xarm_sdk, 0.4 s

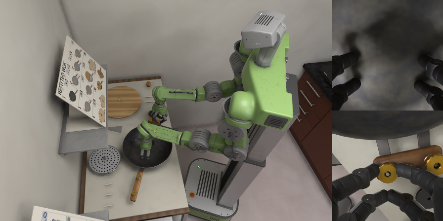R 478 -46 100, 1 1 -100, 100 -8 1, 16, tips 19 -15 146, 18 16 146, -18 4 146, -18 -5 145. L 490 166 31, 0 0 -100, 13 -99 0, 70, tips 18 43 147, 18 -43 147, -18 -43 147, -18 43 147. Base. Camera 200 825 1327, 16 -61 -78, -96 -29 2
right.set_servo_cartesian([477.8, -46.2, 100.5, 179.6, -0.5, 85.2])
right.set_gripper_position(105)
right.move_thumb(18.8, -15.3, 145.6)
right.move_index(18.4, 16.3, 146.0)
right.move_middle(-18.4, 4.3, 145.6)
right.move_ring(-18.4, -5.1, 145.4)
left.set_servo_cartesian([489.7, 166.3, 30.6, -179.9, -0.2, 7.2])
left.set_gripper_position(474)
left.move_thumb(18.3, 43.2, 146.8)
left.move_index(18.4, -43.1, 146.8)
left.move_middle(-18.4, -42.7, 146.7)
left.move_ring(-18.4, 43.2, 146.5)
base.move(0.0, 0.0, 0.0)

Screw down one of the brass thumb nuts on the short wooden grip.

right.set_servo_cartesian([474.3, -49.1, 99.6, 180.2, 0.2, 70.0])
right.set_gripper_position(6)
right.move_thumb(18.4, 9.0, 132.9)
right.move_index(18.4, -19.7, 125.2)
right.move_middle(-18.4, -29.8, 121.3)
right.move_ring(-18.4, 28.5, 121.8)
left.set_servo_cartesian([486.7, 167.3, 17.8, -179.8, -0.1, 7.4])
left.set_gripper_position(487)
left.move_thumb(18.3, 43.1, 146.8)
left.move_index(18.4, -45.0, 147.5)
left.move_middle(-18.4, -39.2, 147.5)
left.move_ring(-18.4, 40.0, 148.4)
